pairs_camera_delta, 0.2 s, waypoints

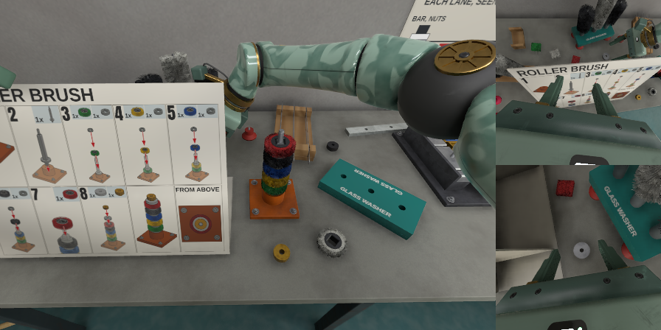R -97 -60 539, -54 59 61, -1 -72 69, 73. L -316 -109 264, 16 22 96, 96 20 -20, 55. Base. Head 0 46. Camera 417, 0 -70 -72

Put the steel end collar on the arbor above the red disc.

R: position x=-3 y=+17 z=+19 rotation rx=-0.1 ry=+0.4 rz=+0.3 grip=-8 | L: position x=+0 y=+0 z=+0 | base forward=+0 left=+0 turn_left=+0.0 | head pan=-0.1 tilt=+0.0
